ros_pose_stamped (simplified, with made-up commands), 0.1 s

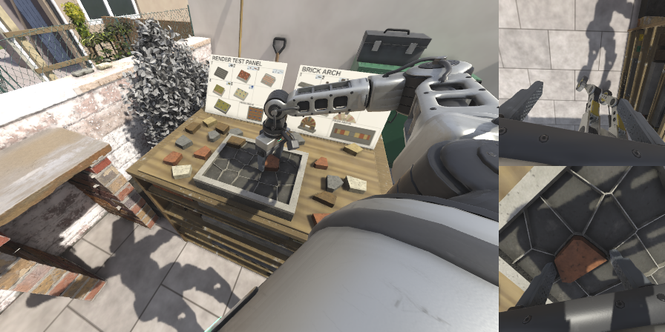R 389 -356 80, 0 0 -100, -12 99 0, 80. L 330 400 359, 0 0 -100, 33 -94 0, 110. Base. Head -37 47. Camera 103 -48 498, 54 -41 -73, -60 -80 0
right_pose: {position: {x: 0.3888, y: -0.3561, z: 0.0803}, orientation: {x: 0.062, y: -0.998, z: 0.000, w: 0.001}}
right_gripper: {position: 0.0802}
left_pose: {position: {x: 0.3301, y: 0.3999, z: 0.3586}, orientation: {x: -0.986, y: -0.167, z: 0.000, w: 0.002}}
left_gripper: {position: 0.1100}
base: {forward: 0.0000, left: 0.0000, turn_left: 0.000}
head: {pan: -0.648, tilt: 0.821}

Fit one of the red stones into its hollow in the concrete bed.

right_pose: {position: {x: 0.3888, y: -0.3561, z: 0.0838}, orientation: {x: 0.062, y: -0.998, z: 0.000, w: 0.000}}
base: {forward: -0.0003, left: 0.0001, turn_left: 0.000}
head: {pan: -0.647, tilt: 0.821}
